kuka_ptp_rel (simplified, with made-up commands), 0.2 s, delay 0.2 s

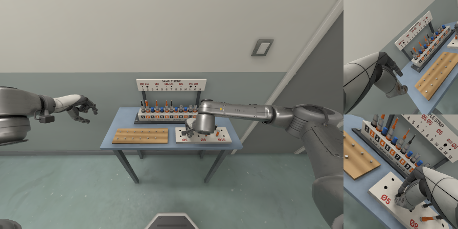R joints 63 51 -71 115 -141 71 -107, 560 -99 33, 2 0 -100, 98 18 2, 5, tips 16 35 134, 17 65 136, 7 47 80, -11 44 71. L joints 43 112 -60 142 41 -26 64, 507 362 230, 19 -7 -98, -92 33 -21, 18, tips 15 -27 134, 17 -75 136, 7 -47 80, -11 -44 71. Torso joints 723. Base. Head 0 43. Camera 137 1 594, 72 0 -69, 0 -100 0

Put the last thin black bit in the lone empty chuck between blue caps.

R: GRIP(0.0)
R: SET_thumb({thumb_x 1.1, thumb_y 2.1, thumb_z -0.7})
L: GRIP(18.2)
